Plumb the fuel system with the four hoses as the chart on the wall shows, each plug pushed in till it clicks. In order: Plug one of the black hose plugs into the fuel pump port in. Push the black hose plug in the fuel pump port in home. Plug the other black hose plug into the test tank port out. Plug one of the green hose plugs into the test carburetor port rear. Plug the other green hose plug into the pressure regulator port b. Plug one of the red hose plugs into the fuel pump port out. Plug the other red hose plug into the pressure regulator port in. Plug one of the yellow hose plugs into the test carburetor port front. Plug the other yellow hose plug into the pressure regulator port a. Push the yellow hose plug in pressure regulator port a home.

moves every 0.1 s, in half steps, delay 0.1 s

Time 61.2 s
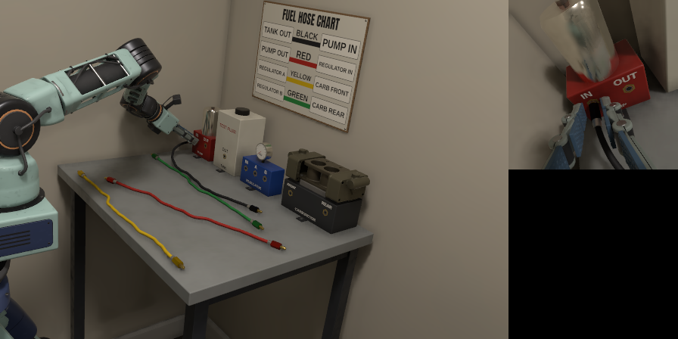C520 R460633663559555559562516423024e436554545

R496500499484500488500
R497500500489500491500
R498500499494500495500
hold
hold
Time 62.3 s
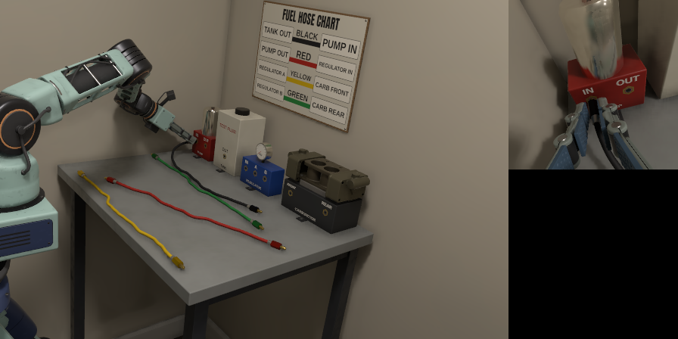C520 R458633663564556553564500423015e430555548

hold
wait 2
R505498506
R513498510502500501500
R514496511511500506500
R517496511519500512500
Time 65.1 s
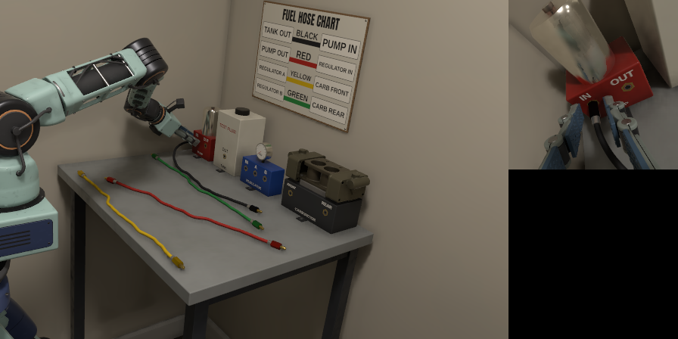C520 R460632662554553565560529426032e440552541

R486456456481512483500
R503464437481520485500
R531478423486530492500
R551490413490536497500
R557494413491536498500
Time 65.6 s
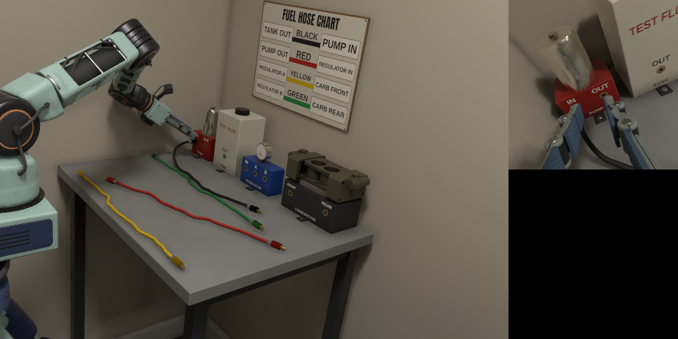C520 R460623649569554548551511415032e435542541

R558494411491538498500
R559498409491538498500
R561500408492538497500
R559500407494538498500
R558500408494538501500e523502487
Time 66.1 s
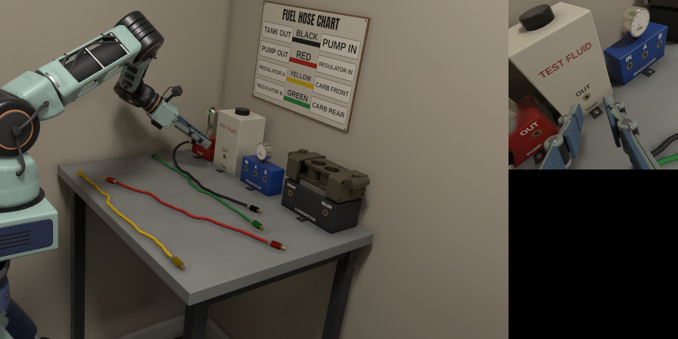C520 R475622624581555519521504402032e438538537

R561502408494538501500
R559508409497538500500
R558508408497536500500
R558510408497534500500
R557512410499534502500
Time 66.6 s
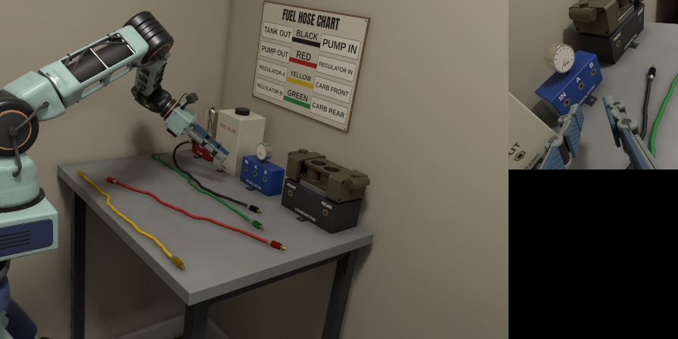C520 R491622599582556489487501401032e445537532

R555514411499534502500
R557514410500534500500e535512474
R553516417500534500500
R550522428499534502500
R542526452499530502500
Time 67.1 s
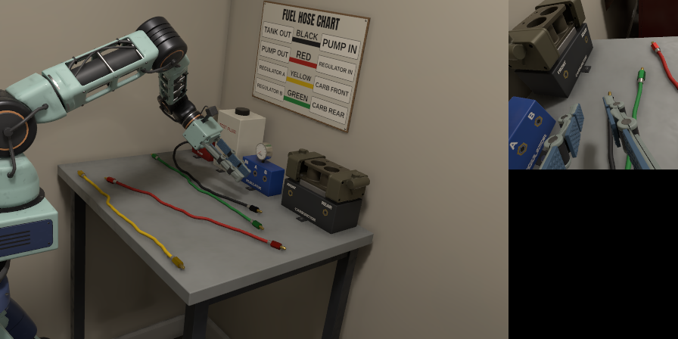C520 R506626574574556464456500410032e454539525

R529532482500524500500
R514526501500514500500
hold
hold
hold
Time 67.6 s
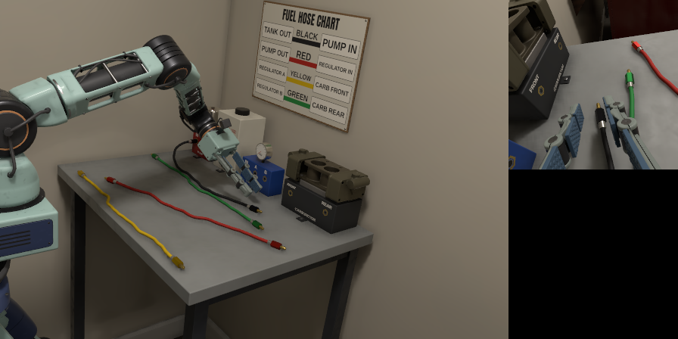C520 R513632568566557451440499420032e456548527

hold
R505522494
R510544487503502500500
R507550490
R502540497
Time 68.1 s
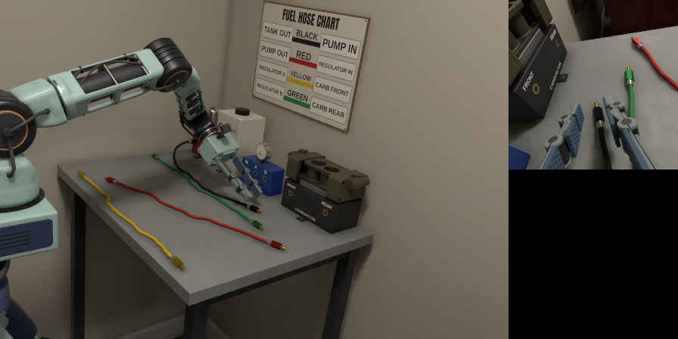C520 R513637567566557451440500420032e457550527

R498522499
hold
R500500500
hold
R500500500499500502468
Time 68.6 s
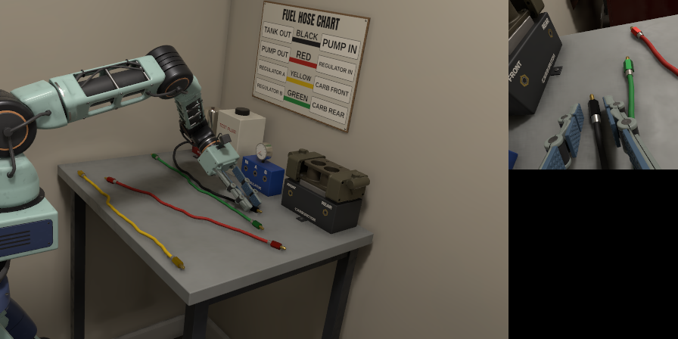C520 R514642566566557451440501420032e457554528

hold
R500500500500500500500
hold
hold
hold
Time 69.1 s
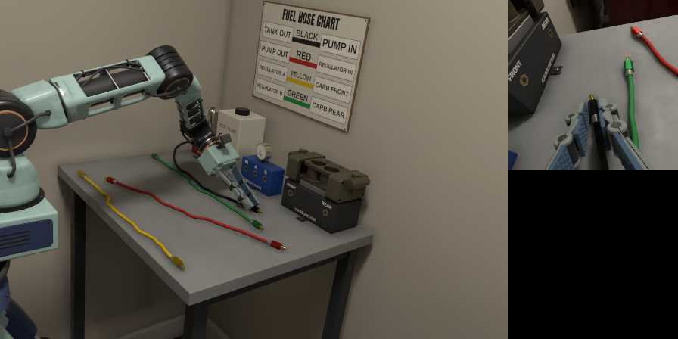C520 R514642566566557451440500420015e457554528

R500496500
R499474502500498500500
R495450504500492500500
R479442514500480500500
R459448527500472500500e490440480
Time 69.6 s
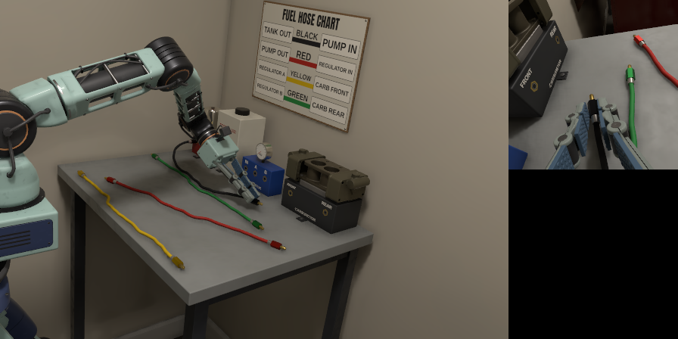C520 R513635567568557454444500417015e457549526

R445462536500468500500
R442476539498466499500
R441482541497464500500
R443482542499464502500
R446484544502464501500
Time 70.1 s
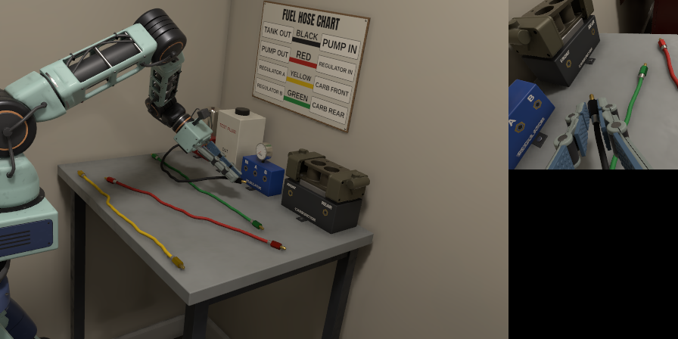C520 R498627577579557478474500403015e453535523

R448488548500464500500
R453492552500464500500e490484497
R456496557500464500500e494490498
R461498561500464500500
R464502566500464500500
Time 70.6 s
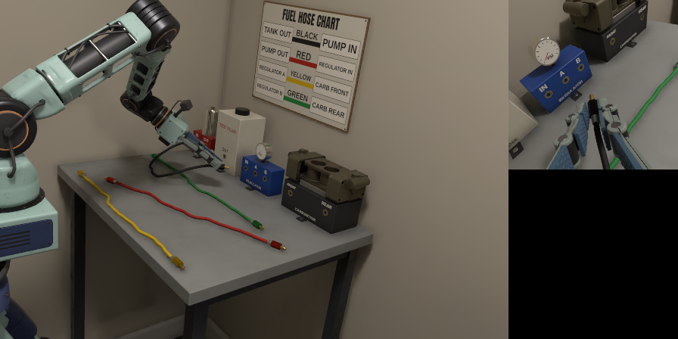C520 R485624592582557507508500400015e449528522

R469506570500464500500
R474510573502462501500
R476510577502462501500
R479512577500462500500
R487516573500464500500
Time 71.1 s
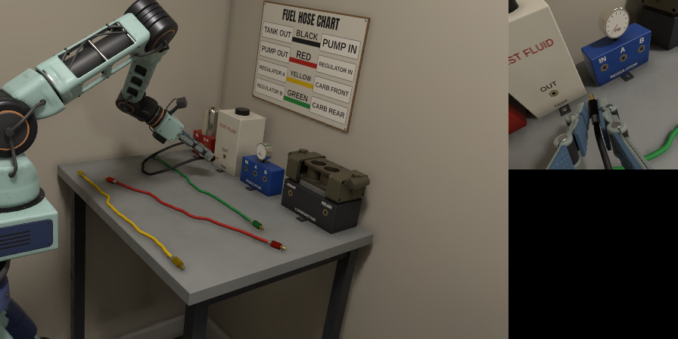C520 R477627612575557534541500409015e447529524

R496518565502466501500
R511518551502472501500
R522520534502480501500
R518514516502488501500
hold
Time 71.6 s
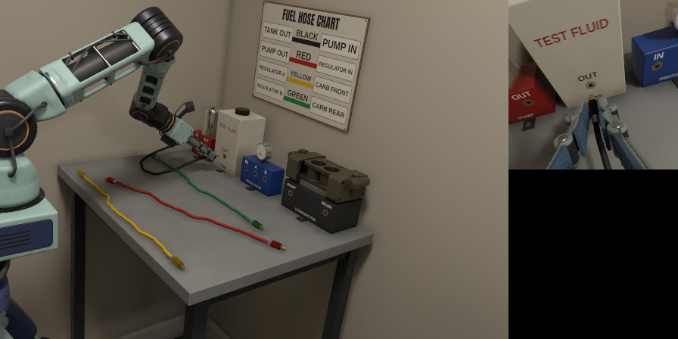C520 R479632626564558551563500422015e450534525

R501498498500500500500
hold
hold
R511502506
R521504511
